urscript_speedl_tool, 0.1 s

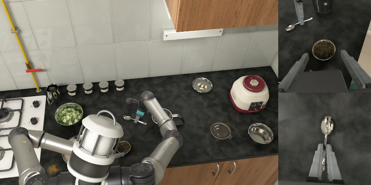R -18 1364 944, -25 97 8, 31 0 95, 7. L -115 1303 732, 57 67 47, 63 0 -78, 80. Camera 1378, 0 77 64, 100 0 0

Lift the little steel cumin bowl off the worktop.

speedl(in_tool([0.000, 0.000, 0.000, 0.00, 0.00, 0.00]), a=5) # right
rq_move(255) # right
speedl(in_tool([0.000, 0.000, 0.000, 0.00, 0.00, 0.00]), a=5) # left
rq_move(0) # left
